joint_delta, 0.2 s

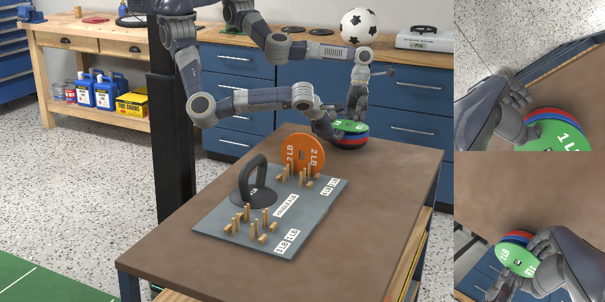R joints 34 52 -61 68 82 -69 114, 600 -55 103, 20 97 -12, 9 -14 -99, 49, tips 15 16 124, 21 82 124, 4 78 124, -13 80 122, -28 77 110. L joints -30 74 85 52 -60 -88 71, 615 92 53, 8 -79 -61, 6 -61 79, 42, tips 15 -17 124, 21 -75 126, 4 -74 125, -12 -75 121, -28 -76 110. Torso joints 622. Base. Camera 1057 -1612 729, -45 79 -41, 87 49 -2

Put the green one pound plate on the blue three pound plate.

R512496501502500491491511t500496500i500500501m500516498r500503499l501507499 L501500500498499501501496t500496500i500499499m500500500r501499499l500500500 B500500500
